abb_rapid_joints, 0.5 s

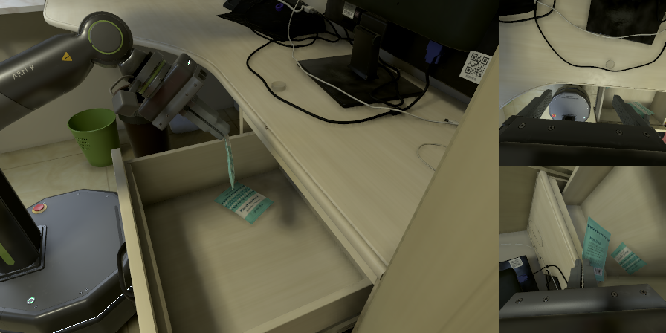R joints -13 23 123 -3 -68 -54, 436 -400 277, 66 -31 -68, -62 28 -73, 3. L joints 74 -21 45 3 -114 35, 604 -109 464, 0 0 -100, 0 -100 0, 110. Torso joints 722. Camera 301 -834 574, 31 70 -64, 92 -39 1
T_ROB_R: MoveAbsJ [-13.5,23.3,122.7,-3.1,-67.6,-54.0], vmax, fine, tool0;
T_ROB_R: g_MoveTo 2.9;
T_ROB_L: MoveAbsJ [74.3,-21.0,44.8,3.1,-113.8,35.2], vmax, fine, tool0;
T_ROB_L: g_MoveTo 110.0;
Set_torso [722.1];

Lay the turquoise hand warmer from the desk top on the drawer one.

T_ROB_R: MoveAbsJ [-12.0,14.4,104.2,3.3,-44.1,-75.3], vmax, fine, tool0;
T_ROB_R: g_MoveTo 6.3;
T_ROB_L: MoveAbsJ [74.3,-21.0,44.7,3.1,-113.7,35.2], vmax, fine, tool0;
